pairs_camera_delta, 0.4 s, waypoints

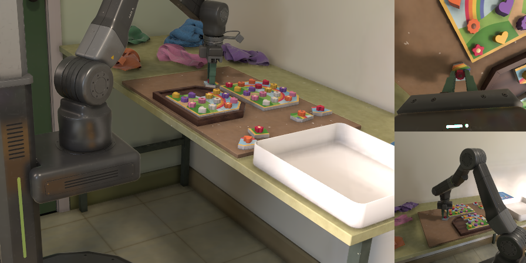R 47 -179 1999, -5 92 38, 14 38 -91, 22. Base. Camera 632, 4 -92 -38

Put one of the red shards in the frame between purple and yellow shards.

position x=-3 y=-33 z=-29 rotation rx=+0.2 ry=-6.2 rz=-2.5 grip=-10 | base forward=+0 left=+0 turn_left=+0.0
